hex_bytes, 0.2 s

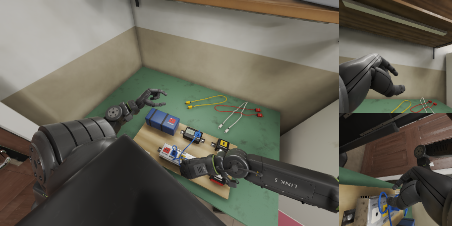R 65 541 130, -29 86 41, -90 -10 -43, 11, tips 13 23 104, 13 56 105, 6 36 63, -8 33 56, -18 33 50. L -24 395 370, 95 30 6, -15 64 -75, 15, tips 13 -20 105, 13 -59 105, 6 -37 62, -8 -34 55, -18 -33 50. Base. Head 40 53. Camera 636, 0 80 60, 100 0 0

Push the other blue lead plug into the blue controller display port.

7EB7CD7FC8598619B7DED800800800800800800800800800800800800800800800800800800800800800D23800800800800800800800800800800800800800800800800800800800800
